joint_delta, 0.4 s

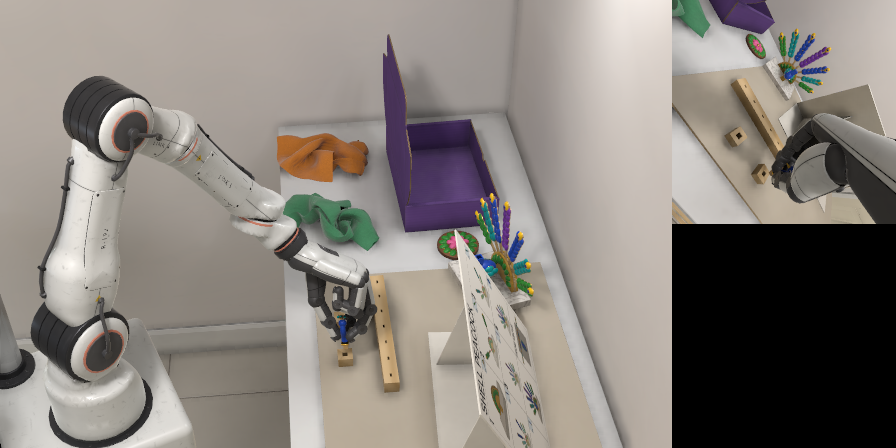R joints -22 15 133 -87 44 79, 519 29 85, -12 -39 -91, 97 -23 -3, 0, tips 23 56 176, 33 72 176, 9 80 178, -15 61 79, -31 59 72. Torso joints 538. Base. Camera -25 -1166 1440, 32 70 -64, 90 -44 -3

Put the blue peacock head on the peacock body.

R502480490529499443500t498510496i499498499m500491496r500501500l501500500 B500500500
